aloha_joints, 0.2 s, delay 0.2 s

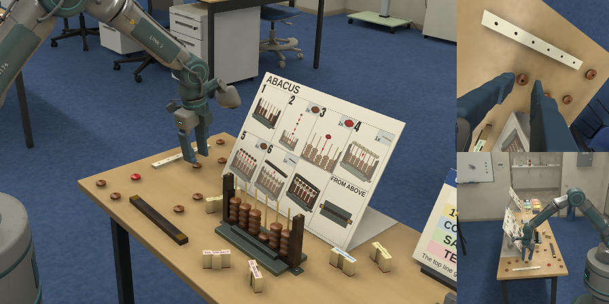R joints -5 37 95 4 39 71, 648 63 42, 15 6 -99, 93 34 16, 34. Torso joints 47. Base. Camera 54 -1127 709, 44 78 -45, 87 -49 1
[-0.084, 0.648, 1.661, 0.075, 0.677, 1.244, 0.38, 0.047, 0.000, 0.000, 0.000]

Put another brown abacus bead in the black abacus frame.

[-0.080, 0.683, 1.681, 0.081, 0.625, 1.233, 0.34, 0.046, 0.000, 0.000, 0.000]
